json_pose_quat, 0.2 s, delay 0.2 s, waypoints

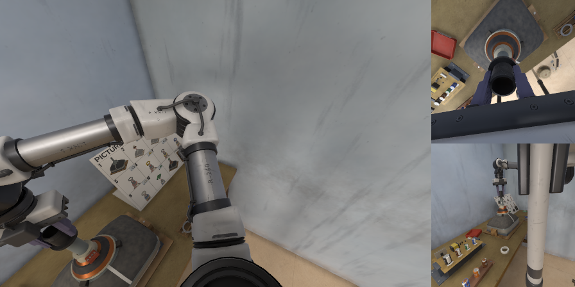R 301 403 327, 0 0 -100, 72 -70 0, 34. Base. Head 13 41. Camera 252 19 729, 73 17 -66, 23 -97 0
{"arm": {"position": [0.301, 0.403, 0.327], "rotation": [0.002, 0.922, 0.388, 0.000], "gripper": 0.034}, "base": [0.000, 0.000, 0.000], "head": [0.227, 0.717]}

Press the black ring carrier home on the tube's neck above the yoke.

{"arm": {"position": [0.301, 0.403, 0.305], "gripper": 0.025}, "base": [0.001, 0.000, -0.001], "head": [0.229, 0.717]}
